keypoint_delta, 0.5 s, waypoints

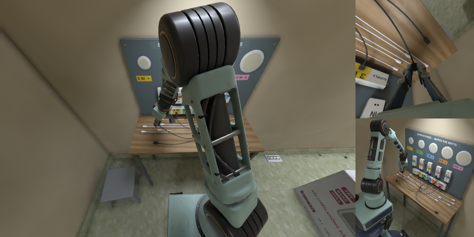R -128 563 494, -31 93 20, -55 0 -83, 16. Base. Camera 683, 0 72 69, 100 0 0

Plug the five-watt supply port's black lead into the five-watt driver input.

R496453542546499516534499554 B500500500
